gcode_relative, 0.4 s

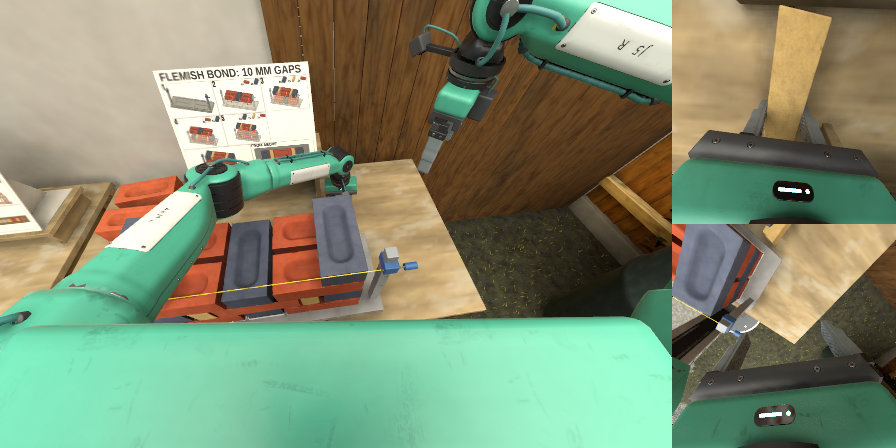R 484 -200 461, 0 1 -100, 81 -58 0, 105. L 677 -33 58, -3 -6 -100, 1 100 -6, 46. Base. Head -1 56. Camera 128 -2 737, 56 -1 -83, -1 -100 0

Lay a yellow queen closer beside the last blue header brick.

T1 G91 G1 X0.2 Y-0.5 Z-0.2
T2 G91 G1 X-0.5 Y-25.3 Z17.1 A3.4 B-1.7 C-0.4 S36.1
